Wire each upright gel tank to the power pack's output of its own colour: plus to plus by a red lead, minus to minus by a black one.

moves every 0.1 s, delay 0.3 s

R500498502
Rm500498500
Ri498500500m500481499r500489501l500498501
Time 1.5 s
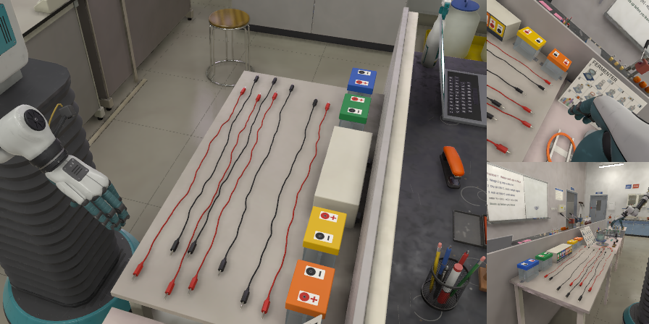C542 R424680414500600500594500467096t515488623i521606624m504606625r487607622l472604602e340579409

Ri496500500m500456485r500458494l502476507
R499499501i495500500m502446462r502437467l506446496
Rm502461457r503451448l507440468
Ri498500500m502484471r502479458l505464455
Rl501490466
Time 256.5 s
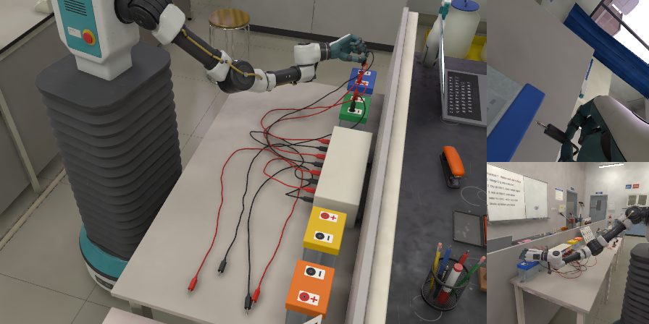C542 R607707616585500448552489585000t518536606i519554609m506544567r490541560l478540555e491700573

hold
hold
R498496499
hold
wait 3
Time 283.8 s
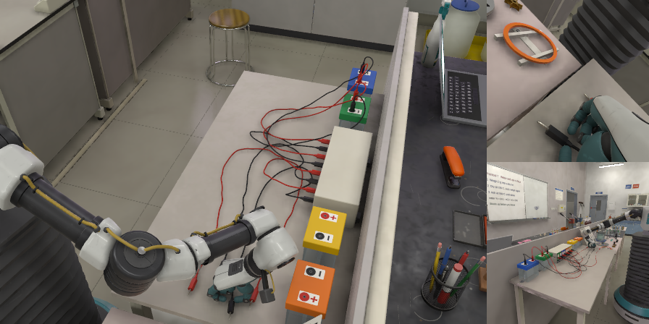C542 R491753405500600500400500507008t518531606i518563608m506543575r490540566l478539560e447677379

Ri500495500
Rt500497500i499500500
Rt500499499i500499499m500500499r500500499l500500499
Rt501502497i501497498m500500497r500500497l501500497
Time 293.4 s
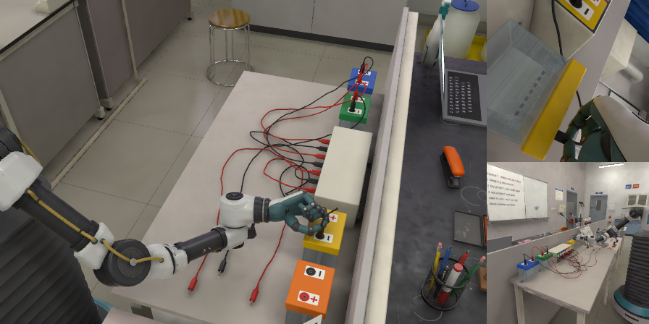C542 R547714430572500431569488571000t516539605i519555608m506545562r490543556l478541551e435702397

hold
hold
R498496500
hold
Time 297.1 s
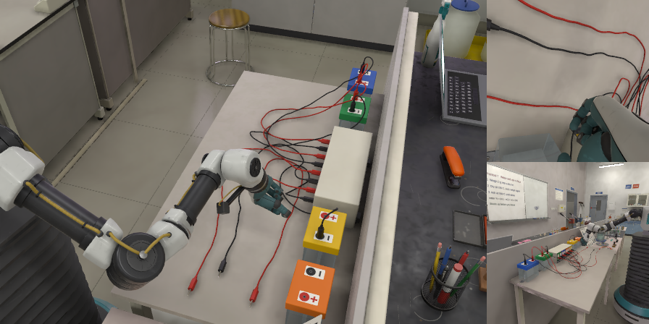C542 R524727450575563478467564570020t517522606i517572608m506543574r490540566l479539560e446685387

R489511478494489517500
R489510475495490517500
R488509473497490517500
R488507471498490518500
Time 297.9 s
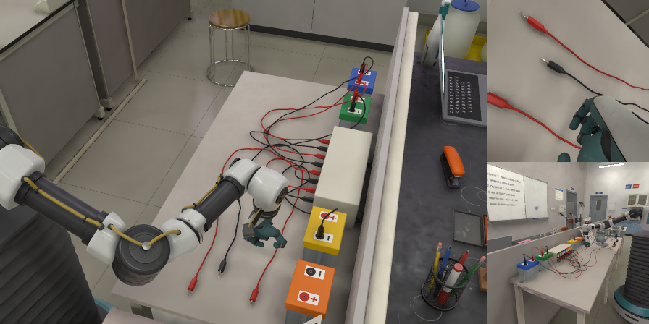C542 R515738433548587487424548543020t517522606i517572608m506543574r490540566l479539560e449677384

R487505471503496516500
R489509477503497513500
R491513484502498509500
R493513492501499505500
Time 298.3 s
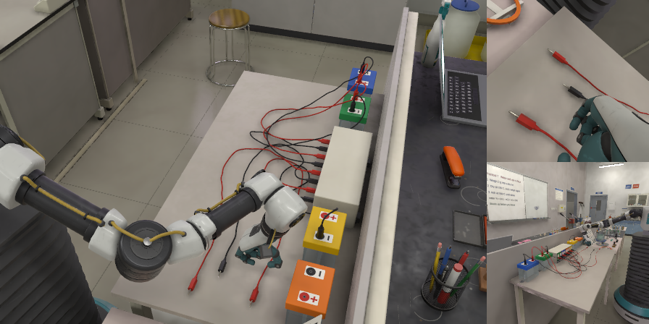C542 R510741420525596492410526535020t517522606i517572608m506543574r490540566l479539560e451675385

R496511497
R497507500
hold
hold
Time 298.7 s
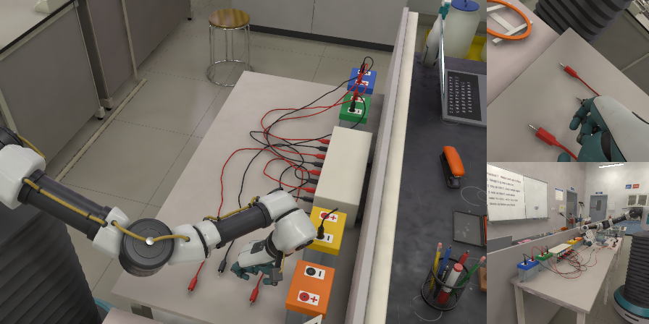C542 R506746414512599496406512532020t517522606i517572608m506543574r490540566l479539560e451678389

hold
R496499496
R495501492
R494505490
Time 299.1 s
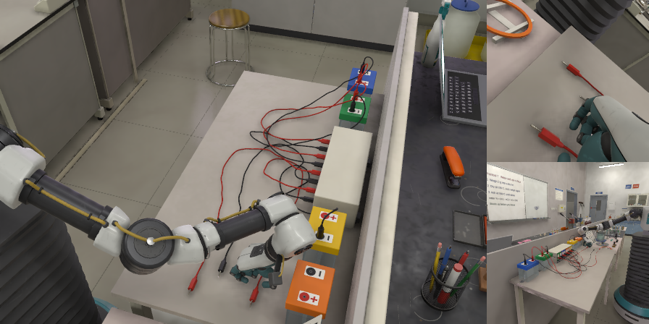C542 R506748414511599496406512532020t517522606i517572608m506543574r490540566l479539560e451679391

R494506493
R493506497
R491505500
R488502503
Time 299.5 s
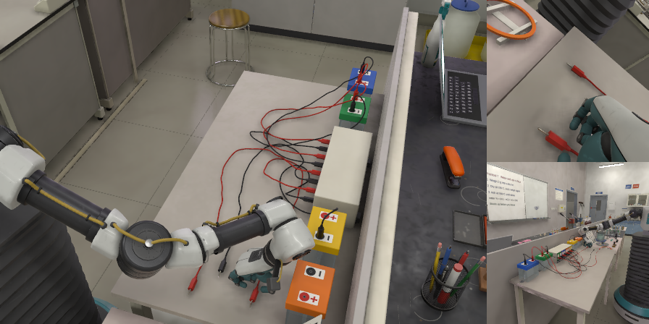C542 R505750411511599496406512532020t517522606i517572608m506543574r490540566l479539560e450679388

R485499505
R483498506
R482498505
R487494503
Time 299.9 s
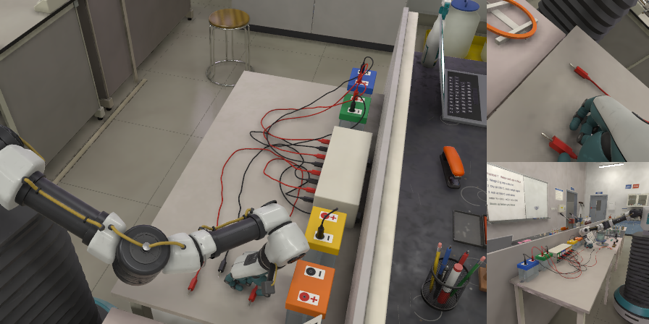C542 R502752411511599496406512532020t517522606i517571607m506543574r490540566l479539560e449679385

R493490502
R500488503501501502500
R504488504502501505500
R507491506503500507500
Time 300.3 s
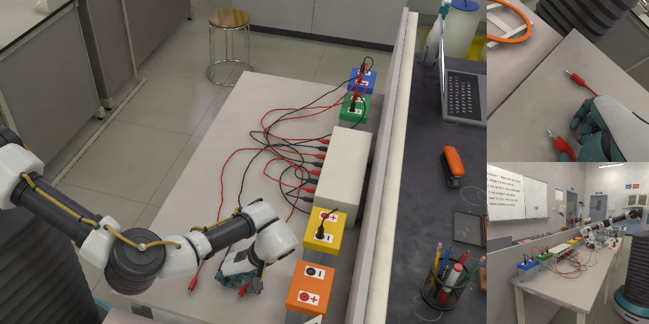C542 R497752413512599496406512532020t517522606i517571608m506543574r490540566l479539560e448674378

R506495507503500509500
R503498507502500507500
hold
hold
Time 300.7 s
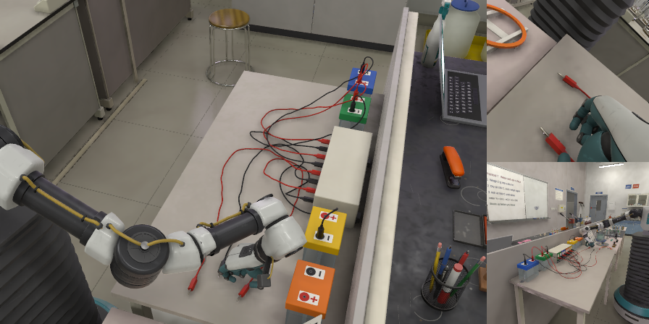C542 R499748414505600499406505533020t517522606i517571608m506543574r490540566l479539560e450675382

hold
hold
hold
R499498500500503499500t501505500i501495500
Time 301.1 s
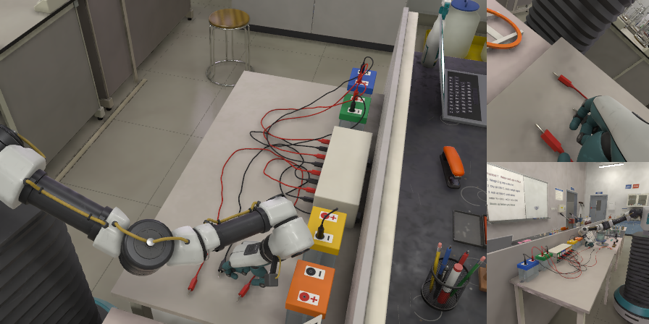C542 R499748416500600500406500533020t517522606i517571608m506543574r490540566l479539560e450680390

R500499499500508499500
R502501499500513500500i500495500
R503503499500515500500t500502500i500496500
R503506500501512500500
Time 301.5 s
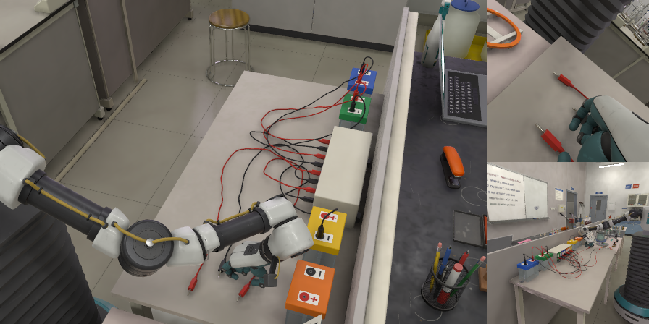C542 R500748416500600500407501535016t517525606i517569608m506543574r490540566l479539560e450680390

R501507499500508499500t500502500
R498507501t500501500
R498505501t500502499i501496499m500500499r500500499l500500499
R498503500500500500500t500502500i500499500m500501500r499500500l500499500
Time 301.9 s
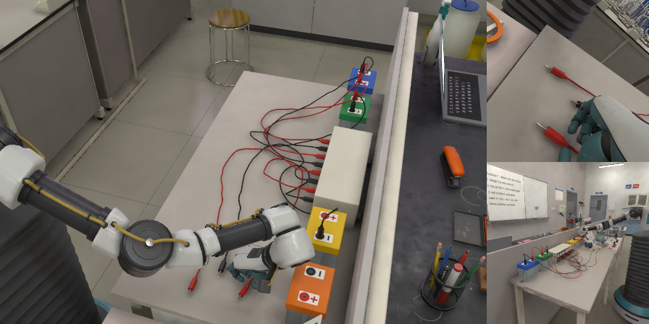C542 R502751415500600500414500551011t517528606i518564608m506543574r490540566l479539560e451679389

R498499500t500504499i500496499m500500499r500500499l500500499
Rt500500501i499502501m500500501r500500501l500500501
hold
hold
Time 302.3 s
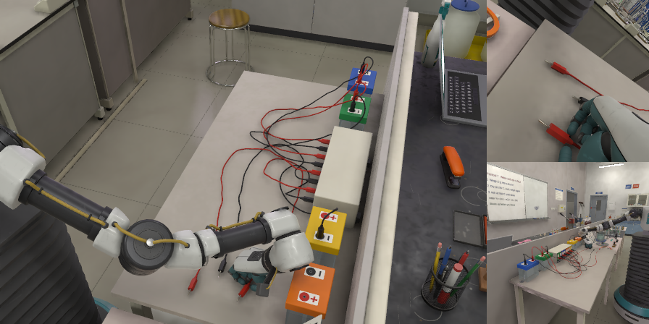C542 R502753415500600500415500553007t517530606i518562607m506544574r490540566l478539559e450680391

Rt500505500i500496501
R498499500
Ri501495500
Ri501495500
Rt500501500i501495500
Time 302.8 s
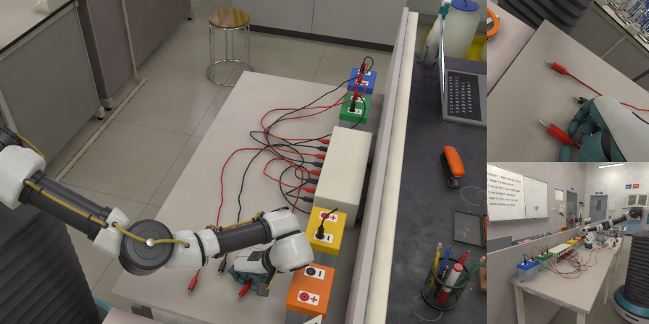C542 R502753415500600500415500553006t517531607i518562608m507543575r490540566l478539560e450680391

Rt500497500i500495500
Rt500499499i500499499m500500499r500500499l501500499
Rt500503497i500498498m500500497r500500498l501500498
Rt501506497i501498498r500500497l501500497
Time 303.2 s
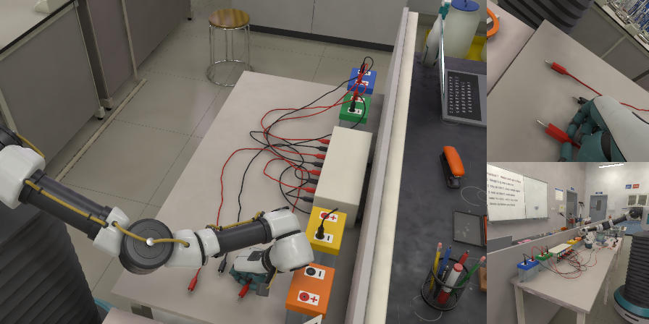C542 R502753416500600500415500553000t517536607i519556608m507543575r490540566l478539560e450681391

Rt501504498m500500497r500500497
Rt501504499i501496499m500500497r500500497l501500497
Ri500496499m500500497r500500497
Rm500500497r500500497l500500498
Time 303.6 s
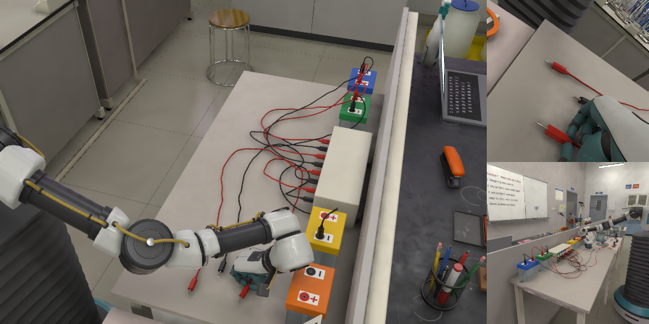C542 R502753415500600500415500553000t517536605i519555606m507543572r490540564l479539558e450681391

Rt500505498i500496498m500500497r500500497l500500498
R498499500m500500497l500500498
Rm500500497r500501497l500501498
Rm500500497l500501498
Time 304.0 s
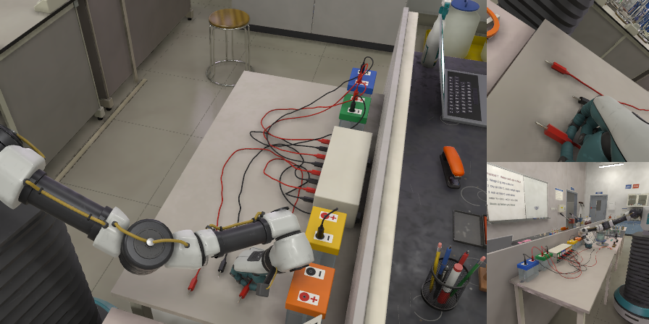C542 R502753415500600500415501553000t518536606i519554607m507543569r490540561l479539555e450681391

hold
Ri501496499m500501498r500501499l500501499
hold
hold
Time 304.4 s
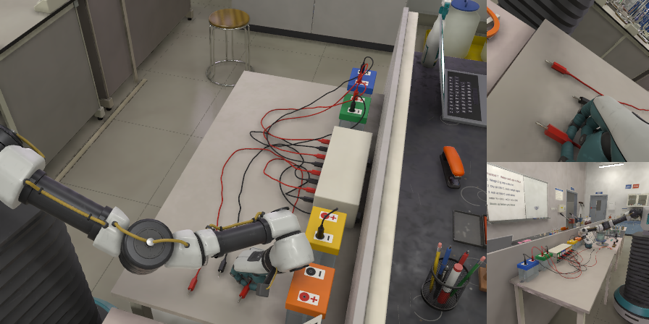C542 R502753415500600500415501553000t517536606i519554606m507544565r490540557l479540552e450681391

R498497500m500501500r499502499l500501499
R498494500
R499487502
R501481505500500499500
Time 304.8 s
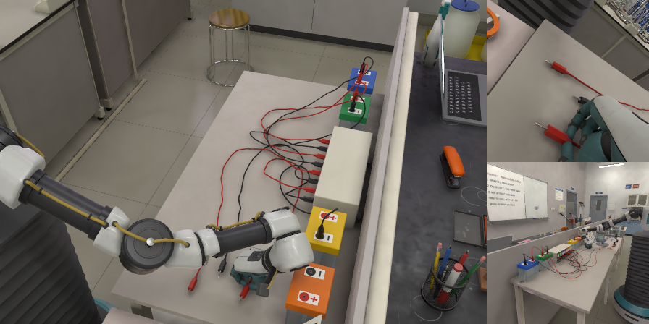C542 R502753415500600500415501553000t517536606i519554607m507545563r490541557l478541551e450681391

R505476512500501497500
R508476520500502494500
R513478528499504489500
R515483533499505486500
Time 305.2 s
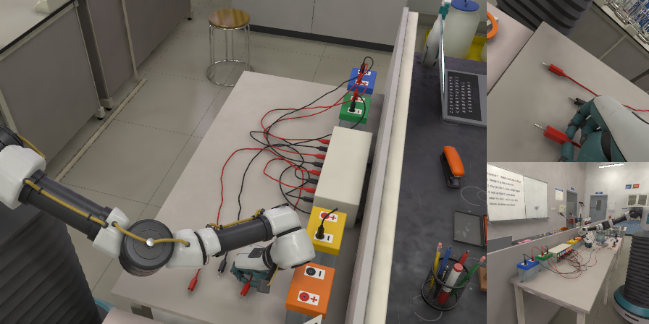C542 R502750416501600500415501553000t517536606i519554607m507545563r490543556l478542551e451679389

R517487537499507484500
R517489538500508483500
R517489537501509482500
R517487535501510482500
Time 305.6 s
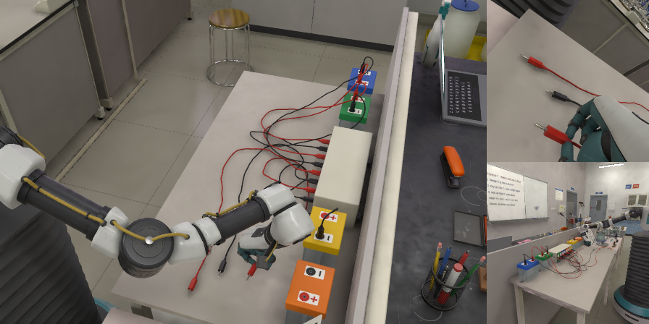C542 R508742426513599498418512557000t517536606i519554607m507545563r490543556l478542551e451676387

R516486532502511483500
R515484530503511484500
R515483526504512484500
R515482524505512484500
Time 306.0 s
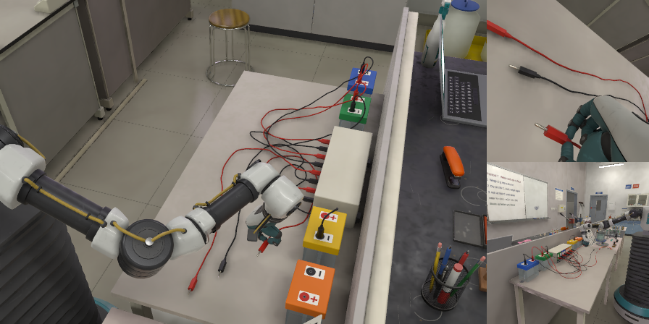C542 R516738440535593495431530566000t517536606i519554607m507545563r490543556l478542551e451678388

R515482520505513485500
R515481518506513485500
R516480515506514486500
R516480512506514486500
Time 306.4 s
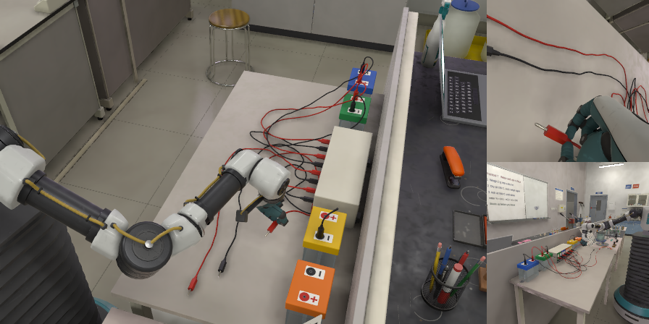C542 R523732451553584492450539577000t517536606i519554607m507545563r490543556l478542551e450681389

R516479508506514487500
R515479506507514487500
R515479504507514487500
R515479502506514487500
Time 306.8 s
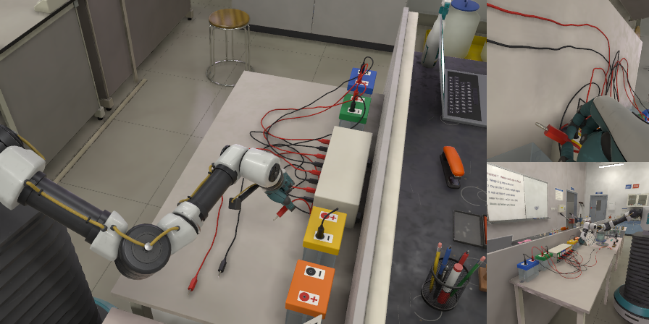C542 R530724457566574487473540588000t517536606i519554607m507545563r490543556l478542551e448684391

R515480499506514487500
R515480496506514487500
R515481494506514486500
R514481493505515486500
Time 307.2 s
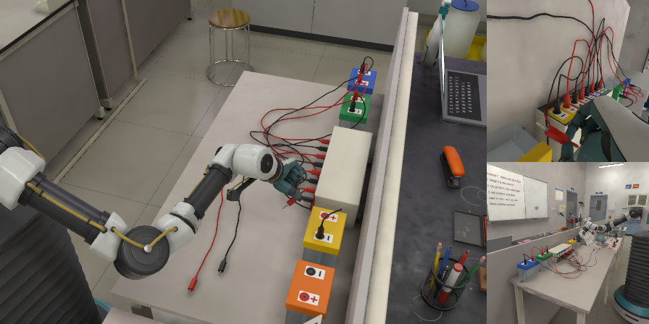C542 R537716459575563480497534594000t517536606i519554607m507545563r490543556l478542551e447687393

R513482492505515486500
R512483491505514486500
R511484489504514486500
R510486488503514486500
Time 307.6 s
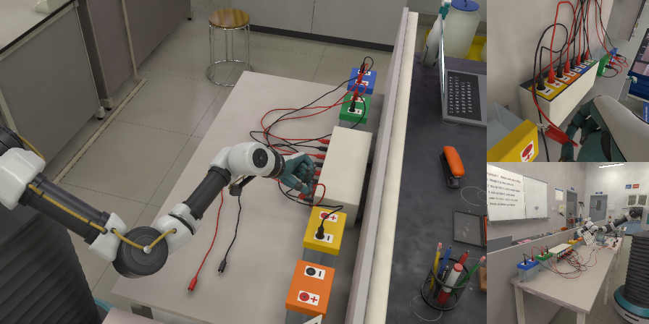C542 R544709457580552469521524595000t517536606i520554607m507545563r490543556l478542551e445690395

R508487488502514485500
R507489488501514485500
R505490489500513484500
R504492490499512484500
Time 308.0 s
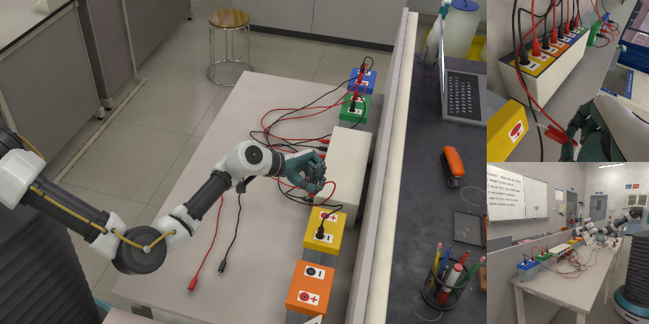C542 R549703452581539456543512590000t517536606i520554607m507545563r490543556l478542551e444694399

R502496493498511483500
R500499495497510483500
R498505498496508485500
R498508499495506487500
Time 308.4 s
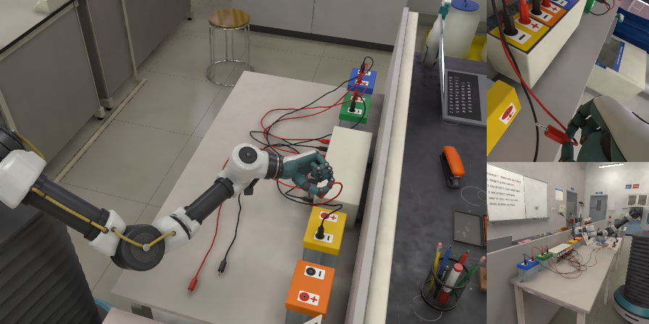C542 R552699447578524442559501581000t517536606i520554607m507545563r490543556l478542551e441697404

R498511500496505490500
R497512500497503493500
R498510500
R498508500
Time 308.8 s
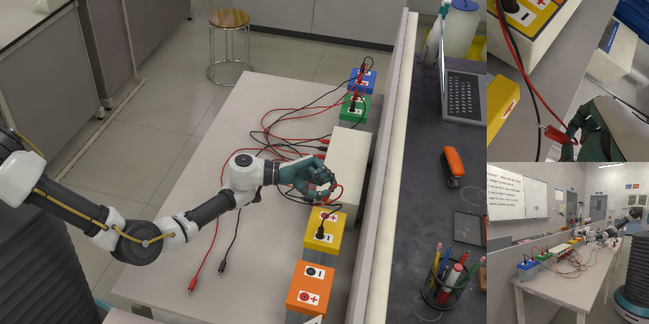C542 R552701446574506433567491573000t517536606i520554607m507545563r490543556l478542551e439700410

hold
R498499499
hold
hold
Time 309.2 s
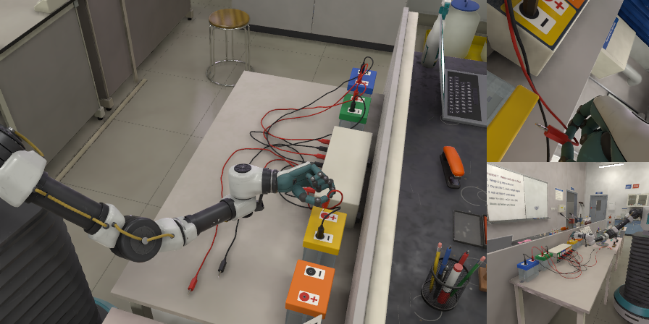C542 R552706446572499431569489572000t517536606i520554607m507545563r490543556l478542551e438701413

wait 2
R499498500
R499500500499500498500
R500501500499500496500
R500503500498500495500
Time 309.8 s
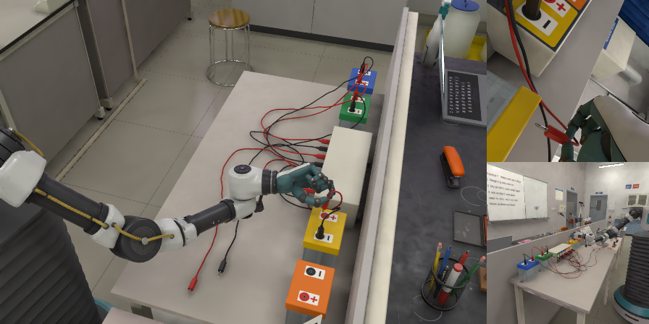C542 R552706446572499431569489572000t517536606i520554607m507545563r490543556l478542551e438701413

R500503500498500495500
R499504501498500496500
R499503500
R499503500
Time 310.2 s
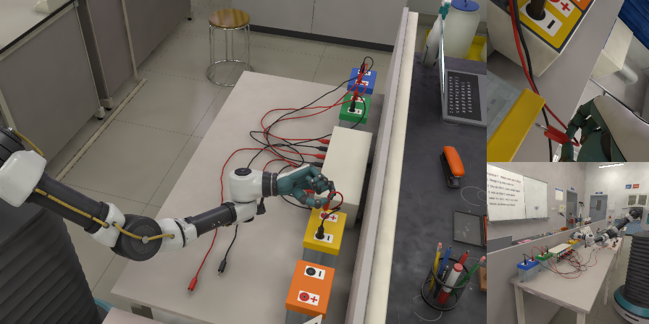C542 R552707446572495431568487572000t517536606i520554607m507545563r490543556l478542551e438701414

R498503499
R498503500
R498502500
hold
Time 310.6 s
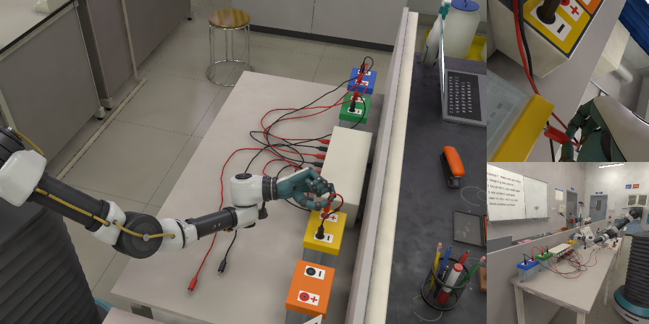C542 R552709446572492431568486572000t517536606i520554607m507545563r490543556l478542551e438701416

hold
hold
R498501499t502508496i501492496r500500501l501500501
R498504499t503512494i502489494
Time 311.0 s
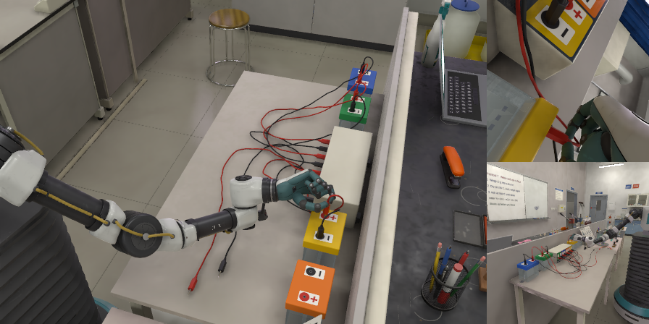C542 R552710446572492431568486572000t517536606i519554607m507545563r490543556l478542551e438701416

R498507500t502512494
R498508501r500500499
R498509500t502512494i502489493l500500499
R497511500
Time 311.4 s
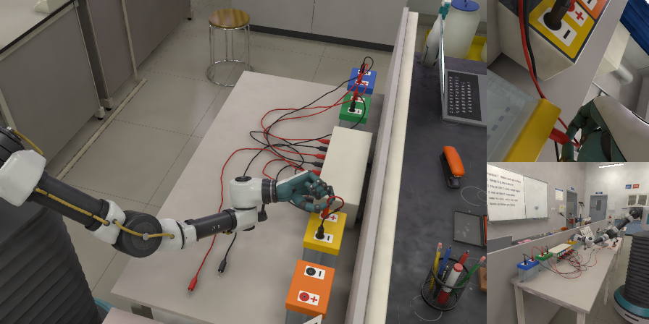C542 R552712446572492431568486572000t517537606i519553607m507545563r490543557l478542551e438701416

R497512499i503488493
R498510500
R498510500
hold
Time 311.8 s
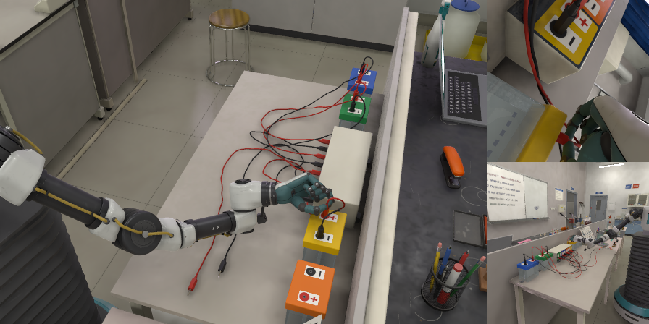C542 R552714446572491431568485572000t516538606i520554608m507545563r490543556l478542551e438701418

Rt504512493i503487491r500501500
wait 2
R498505500
R498501500
R499498499
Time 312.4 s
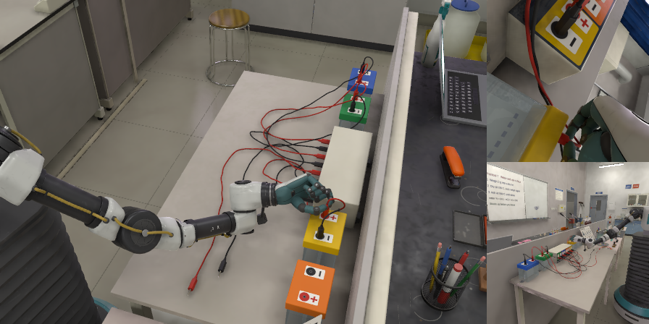C542 R552714446572492431568485572000t515538606i519554609m507545563r490543556l478542551e438701419

R499495499
hold
R498496500
R498496500
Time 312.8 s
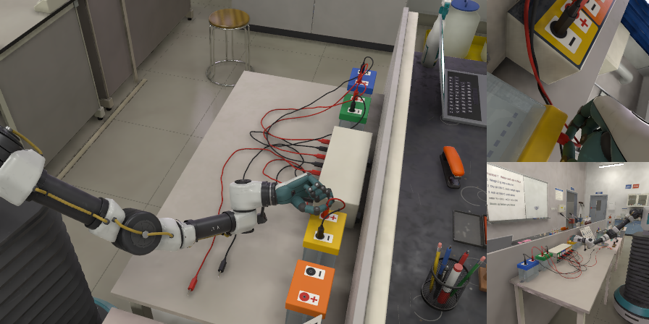C542 R552714446572492431568485572000t515538606i519554608m507545563r490543556l478542551e438701418

hold
hold
hold
hold
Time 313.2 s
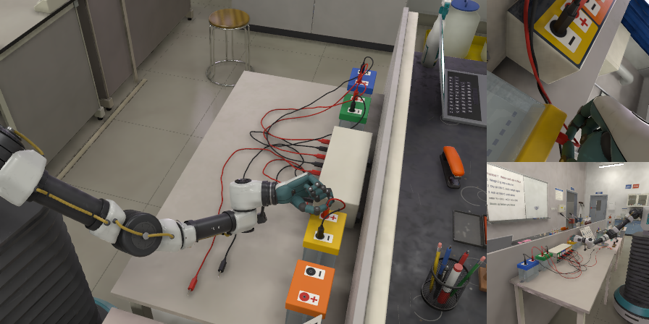C542 R552714446572492431568486572000t516538606i519553607m507545563r490543556l478542551e438701417

R498495499
hold
hold
hold
R499497499t502511494i502490494r500500501l500500501
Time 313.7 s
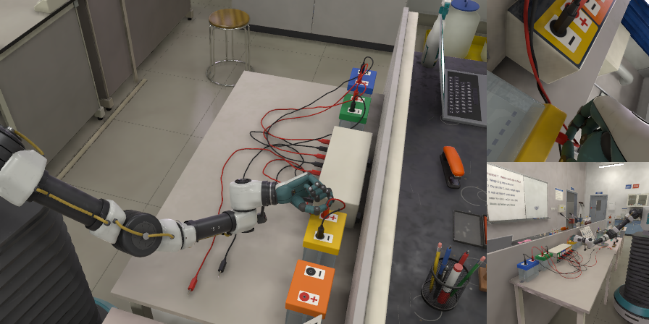C542 R552714446572492431568486572000t517538606i519553607m507545563r490543556l478542551e438701417

R499498500t501503498i500499498m500500503r500499502l501498504
R497498501t501494500i499509500m500497508r500499505l501498506
R494498503t500491502i498512501m500499507r500498505l501498506
R490496508t500491502i498511501l500499504
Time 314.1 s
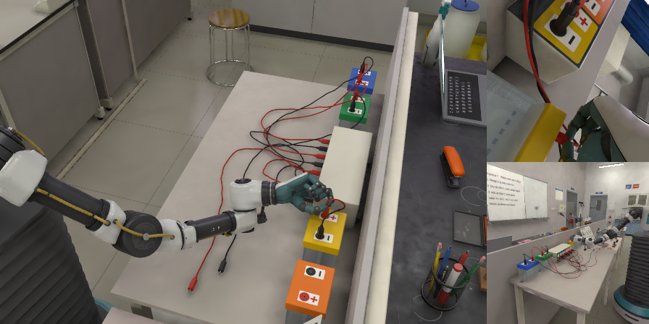C542 R552713446572492431568486572000t517538606i519553607m507545563r490543556l478542551e438702417

R487493512501499502500t500496500i499505500m500500502r500500502l500499503
R486485518502498504500i500501500m499500504r500500502l500500502
R488478521503497507500r500500502
R492471523504496511500r500500502
